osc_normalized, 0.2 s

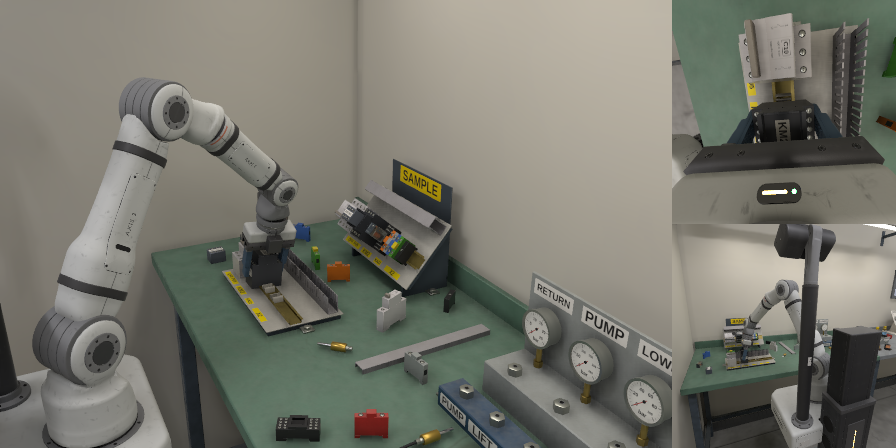R 483 303 933, -10 26 -96, 99 -1 -11, 72. Base. Camera 24 -1026 1595, 41 84 -37, 90 -44 -1

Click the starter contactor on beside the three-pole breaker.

[-0.018, 0.001, -0.006, 0.004, -0.097, -0.001, -0.08, 0.000, 0.000, 0.000]
